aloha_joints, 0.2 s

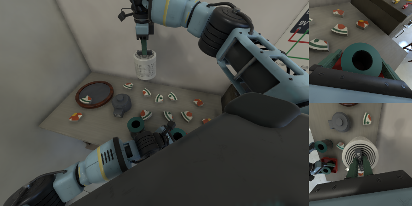R joints 119 25 -85 49 -91 101 -36, 651 -267 1070, 0 0 -100, 87 -50 0, 15. L joints 70 0 -92 96 -135 41 3, 287 -246 817, -4 -77 -63, -100 6 -1, 110. Torso joints 444. Base. Head -30 51. Camera 158 -38 1351, 54 -31 -78, -50 -87 0
[1.228, 0.007, -1.600, 1.668, -2.348, 0.723, 0.047, 1.00, 2.085, 0.430, -1.475, 0.851, -1.582, 1.760, -0.623, 0.14, 0.444, 0.000, 0.000, 0.000, -0.521, 0.894]

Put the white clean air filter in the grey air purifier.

[1.229, 0.015, -1.597, 1.685, -2.351, 0.731, 0.053, 1.00, 2.085, 0.430, -1.475, 0.852, -1.582, 1.761, -0.623, 0.00, 0.444, 0.000, 0.000, 0.000, -0.520, 0.894]
